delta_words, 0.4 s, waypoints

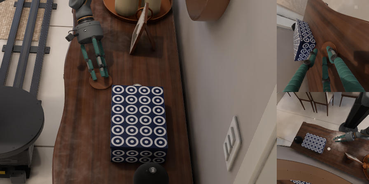R -45 1246 1229, 32 57 -76, -91 40 -8, 40. Camera 2050, 6 73 68, 100 -8 0

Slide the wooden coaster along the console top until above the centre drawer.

R right 12 down 2 away 23 tipaway 1 open 1
